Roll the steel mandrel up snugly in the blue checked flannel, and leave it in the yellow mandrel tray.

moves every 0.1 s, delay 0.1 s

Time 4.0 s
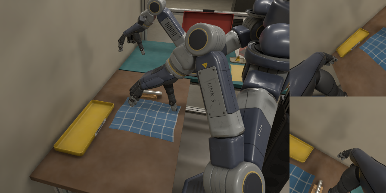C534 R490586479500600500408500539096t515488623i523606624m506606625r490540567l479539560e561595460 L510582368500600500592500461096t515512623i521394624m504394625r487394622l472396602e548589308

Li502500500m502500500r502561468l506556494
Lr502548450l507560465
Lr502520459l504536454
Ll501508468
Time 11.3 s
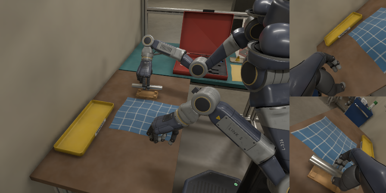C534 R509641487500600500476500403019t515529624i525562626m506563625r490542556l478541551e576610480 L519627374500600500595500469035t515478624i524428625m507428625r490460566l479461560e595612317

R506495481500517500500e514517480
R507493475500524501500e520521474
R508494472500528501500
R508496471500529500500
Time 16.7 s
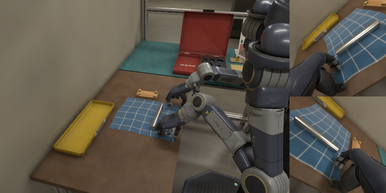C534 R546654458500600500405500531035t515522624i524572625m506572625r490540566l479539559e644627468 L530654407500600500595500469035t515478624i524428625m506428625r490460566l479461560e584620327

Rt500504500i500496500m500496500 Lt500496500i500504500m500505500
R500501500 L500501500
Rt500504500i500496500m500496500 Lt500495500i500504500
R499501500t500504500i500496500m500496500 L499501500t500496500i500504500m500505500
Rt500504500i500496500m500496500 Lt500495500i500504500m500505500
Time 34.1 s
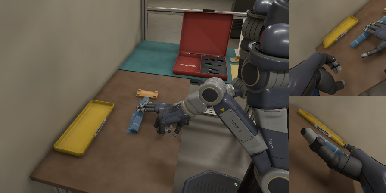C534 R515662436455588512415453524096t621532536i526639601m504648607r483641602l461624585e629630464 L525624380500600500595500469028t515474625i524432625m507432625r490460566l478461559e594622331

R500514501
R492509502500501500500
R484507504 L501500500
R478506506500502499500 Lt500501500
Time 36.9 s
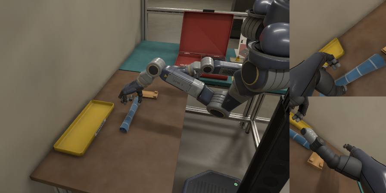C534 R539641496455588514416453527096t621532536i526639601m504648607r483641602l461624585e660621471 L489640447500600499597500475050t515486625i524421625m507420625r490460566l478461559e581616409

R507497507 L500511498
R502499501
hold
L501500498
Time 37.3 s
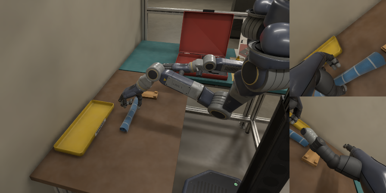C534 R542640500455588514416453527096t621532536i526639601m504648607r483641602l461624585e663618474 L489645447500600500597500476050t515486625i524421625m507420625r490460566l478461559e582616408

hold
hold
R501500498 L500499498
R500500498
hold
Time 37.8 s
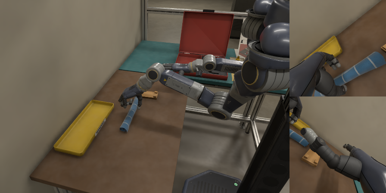C534 R542640499455588514416453527096t621532536i526639601m504648607r483641602l461624585e663618474 L489645447500600500597500476050t515486625i524421625m507420625r490460566l478461559e582617408

hold
L502506499
L502512499500501501500
R501499498 L501514499
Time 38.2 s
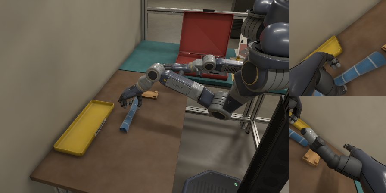C534 R541640499455588514416453527096t621532536i526639601m504648607r483641602l461624585e663619474 L489646447500600500597500476050t515486625i524421625m507420625r490460566l478461559e582617408

L501514498
L501513498500500500500
L501511499
L500506499
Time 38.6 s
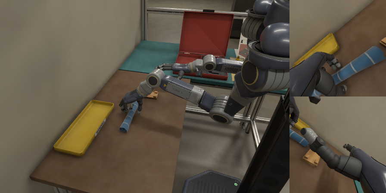C534 R542640499455588514416453527096t621532536i526639601m504648607r483641602l461624585e663619474 L490652446500600500597500475050t515486625i524421625m507420625r490460566l478461559e583619405

hold
hold
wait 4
L500499500
hold
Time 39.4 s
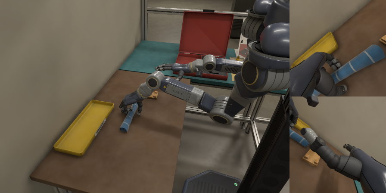C534 R542640499455588514416453527096t621532536i526639601m504648607r483641602l461624585e663619474 L489654446500600500597500475050t515486625i524421625m507420625r490460566l478461559e583619404

L501499499
hold
Lt500496500i500504500m500504500
Lt500495500i500505500m500505500
Lt500495500m500505500
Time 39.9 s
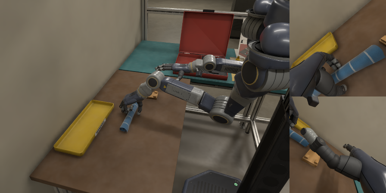C534 R542640499455588514416453527096t621532536i526639601m504648607r483641602l461624585e663619474 L489654447500600500597500475046t515484625i524423625m507422625r490460566l478461559e583619404

Lt500495500i500504500m500505500
Lt500495499i500504500m500505500
Lt500495499i500504500m500505500
Lt500496500i500504500m500505500
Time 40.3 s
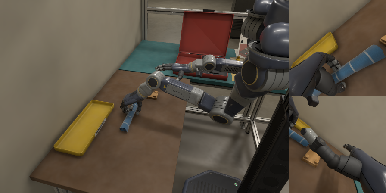C534 R542640499455588514416453527096t621532536i526639601m504648607r483641602l461624585e663619474 L489654447500600500597500475034t515477624i524428625m507428625r490460566l478461559e583619404

Li500504500m500505500
Lt500497500i500504500m500505500
Lt500496500i500504500m500506500
Li500505500m500506499
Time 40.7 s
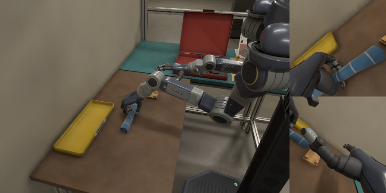C534 R542640499455588514416453527096t621532536i526639601m504648607r483641602l461624585e663619474 L489654447499600500597500475028t516475624i524432625m507432626r490460566l478461559e583619404

Lt499495500i500505500m500507499
Lt499499500i500506500m499502499
L501500499i499507499
Li499508499
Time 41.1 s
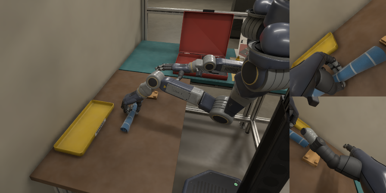C534 R542640499455588514416453527096t621532536i526639601m504648607r483641602l461624585e663619474 L489653447499600500597501475027t515476625i524434626m506434626r490460566l478461559e583619404

Lt501490498i499505499m500505499
Lt502478495i498510497m500510497r500500498l500499498
Lt503469489i498515494m500514494r500500497l501500497
Lt503467488i498516494m499516493r500500497l501499497
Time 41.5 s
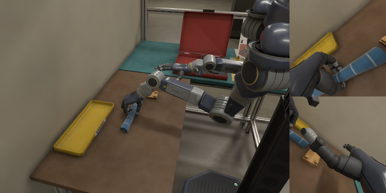C534 R542640499455588514416453527096t621532536i526639601m504648607r483641602l461624585e663619474 L489653447500600500597500475026t515476625i524435626m506435626r490460565l478461558e583619404

Lr500500497l501499497
Lr500500497
Lr500500497l500500498
Lr500499497l500500498
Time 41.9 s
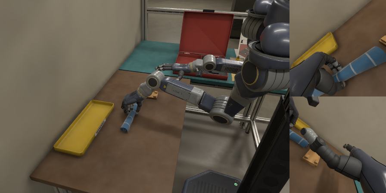C534 R542640499455588514416453527096t621532536i526639601m504648607r483641602l461624585e663619474 L490654447500600500597500475025t515475625i524435626m506435626r490460561l479460555e583619404

L500497499l500500498
L500492499r500499497l500499498
L500485499t503467488
L501477499i497517494r500499498l500499499
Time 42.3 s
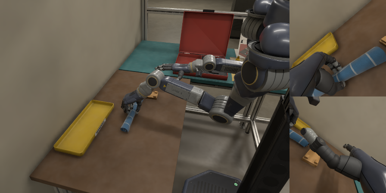C534 R541640499455588514416453527096t621532536i526639601m504648607r483641602l461624585e663619474 L489652446500600500597500475025t515475625i524435626m506435626r490459558l478459552e582619405

L501472499l500499499
L501475500r500499499
L501484500
L501493499
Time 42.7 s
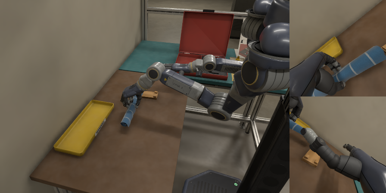C534 R542640499455588514416453527096t621532536i526639601m504648607r483641602l461624585e663618474 L490643447500600500597500475025t515475625i524435626m506435626r490458556l478458551e582617407

hold
hold
hold
hold
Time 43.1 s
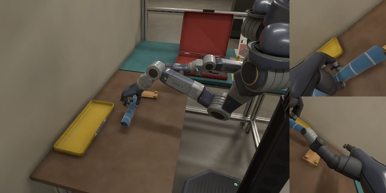C534 R541640499455588514416453527096t621532536i526639601m504648607r483641602l461624585e663619474 L489642447500600500597500475025t515475625i524435626m506435626r490457556l478458551e582617408

hold
hold
L492495495
L482492491500501500500
L472489486e480489513
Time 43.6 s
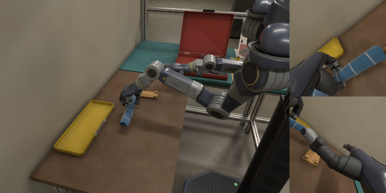C534 R542640499455588514416453527096t621532536i526639601m504648607r483641602l461624585e663619474 L487642446500600500597500475025t515475625i524435626m506435626r490457556l478458551e581616408

L466489484500501500500e475486513
L463492483500501500500e470486509
L462495482e469487505
L462498482500501501500e468487502
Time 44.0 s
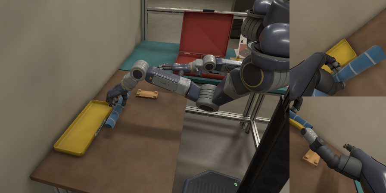C534 R541640499455588514416453527096t621532536i526639601m504648607r483641602l461624585e663619474 L471639439500600500596499473025t515475625i524435626m506435626r490457556l478458551e570611413

L463499482500502501500e468486499
L463501483e467486497
L463501483500501501500e466485494
L463501483e466484492
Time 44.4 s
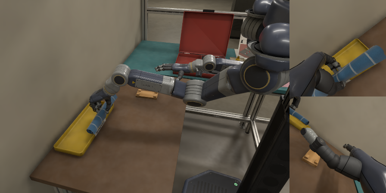C534 R541640499455588514416453527096t621532536i526639601m504648607r483641602l461624585e663619474 L454640432500600499596500471025t515475625i524435626m506435626r490457556l478458551e555605413

L465500483501501501500e467483490
L474500487
L482498491500501501500
L492497496
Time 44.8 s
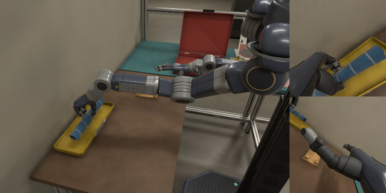C534 R541640499455588514416453527096t621532536i526639601m504648607r483641602l461624585e663618474 L439642426500600500595500470025t515475625i524435626m506435626r490457556l478458551e542598410

hold
L502497500
hold
hold
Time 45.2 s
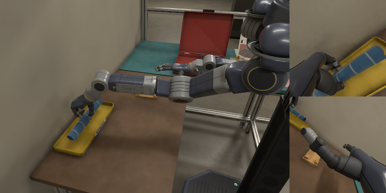C534 R541640499455588514416453527096t621532536i526639601m504648607r483641602l461624585e663618474 L438642426499600500595500469025t515475625i524435626m506435626r490457556l478458551e539597408

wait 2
L503505499501499500500
L504513498
L503516498500499499500
L501513498
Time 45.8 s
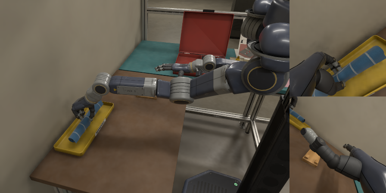C534 R541640499455588514416453527096t621532536i526639601m504648607r483641602l461624585e663618474 L438646426500600500595500470025t515475625i524435626m506435626r490457556l478458551e540599408

L501511499
L502510500
L502505500
hold
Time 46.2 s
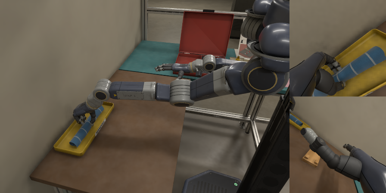C534 R541640499455588514416453527096t621532536i526639601m504648607r483641602l461624585e663618474 L438652425500600500596500471025t515475625i524435626m506435626r490457556l478458551e540600406

hold
hold
hold
L502501499t503469489i498516495m500514494
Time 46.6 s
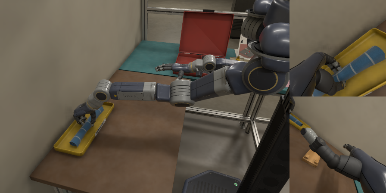C534 R541640499455588514416453527096t621532536i526639601m504648607r483641602l461624585e663618474 L438652425500600500596500471025t515475625i524435626m506435626r490457556l478458551e540600406

Lt501481495i499507498m500506497r500501502l500501501
Lt500498499i500495499m500494499r500502507l501502506
Lt500507499i500489499m500489499r500502506
Lt500509500i500489500m500489500
